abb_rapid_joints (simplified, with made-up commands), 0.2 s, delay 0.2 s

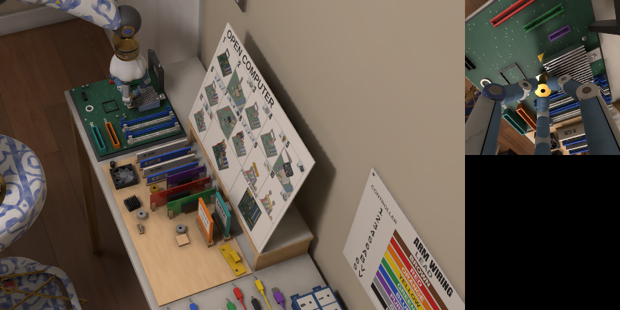R joints -59 49 -50 100 45 54 48, 497 199 64, 0 0 -100, 54 -84 0, 15, tips 0 -15 145, 14 7 146, -13 9 146. Torso joints 522. Base. Camera 121 -1083 1516, 29 55 -78, 91 -40 6
MoveAbsJ [-59.2,48.7,-49.5,99.7,45.3,53.8,48.0], v10, fine, tool0;
g_MoveTo 14.7;
Set_thumb [0.0,-14.6,145.4];
Set_index [14.5,6.6,145.9];
Set_middle [-13.0,8.5,145.5];
Set_torso [521.7];
Set_base [0.0,0.0,0.0];

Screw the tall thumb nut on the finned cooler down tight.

MoveAbsJ [-60.1,49.7,-51.3,99.6,47.0,54.9,57.7], v40, fine, tool0;
g_MoveTo 30.6;
Set_thumb [0.0,15.3,124.4];
Set_index [-24.8,-12.4,110.9];
Set_middle [22.8,-14.6,111.3];
